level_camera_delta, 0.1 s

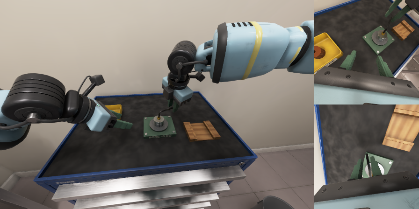R 66 264 356, -2 97 25, 52 22 -82, 24. L -120 258 266, 47 74 48, 72 0 -69, 60. Base. Head -6 35. Camera 350, 0 58 82, 100 0 0

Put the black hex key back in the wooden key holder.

R495499497519498522500 L500500500 B500500500
